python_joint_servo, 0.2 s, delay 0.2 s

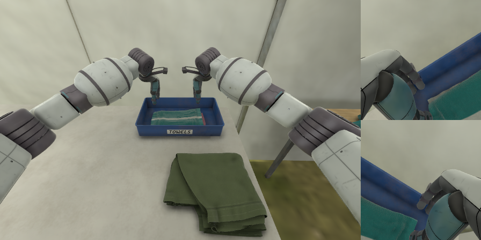R joints 104 24 -64 72 47 -79 42, 956 -95 135, -8 0 -100, 100 -1 -8, 48, tips 21 24 153, 30 92 155, 6 92 155. L joints 104 29 -65 75 51 -78 40, 947 141 134, -9 0 -100, -100 0 9, 48, tips 21 -24 153, 30 -92 155, 6 -92 155. Torso joints 394. Base. Head 0 39. Camera 236 0 556, 78 0 -63, 0 -100 0
right.servo_j([1.809, 0.426, -1.115, 1.263, 0.828, -1.377, 0.740])
right.gripper.move(0.048)
right.move_thumb(0.021, 0.024, 0.153)
right.move_index(0.030, 0.092, 0.155)
right.move_middle(0.006, 0.092, 0.155)
left.servo_j([1.811, 0.512, -1.131, 1.306, 0.890, -1.353, 0.704])
left.gripper.move(0.048)
left.move_thumb(0.021, -0.024, 0.153)
left.move_index(0.030, -0.092, 0.155)
left.move_middle(0.006, -0.092, 0.155)
torso.move(0.394)
base.move(0.000, 0.000, 0.000)
head.move(0.001, 0.681)

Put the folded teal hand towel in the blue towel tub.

right.servo_j([1.809, 0.435, -1.112, 1.282, 0.827, -1.383, 0.746])
right.gripper.move(0.049)
right.move_thumb(0.021, 0.023, 0.153)
left.servo_j([1.793, 0.499, -1.136, 1.293, 0.862, -1.320, 0.712])
left.gripper.move(0.044)
left.move_thumb(0.022, -0.027, 0.153)
left.move_index(0.030, -0.090, 0.155)
left.move_middle(0.006, -0.091, 0.155)
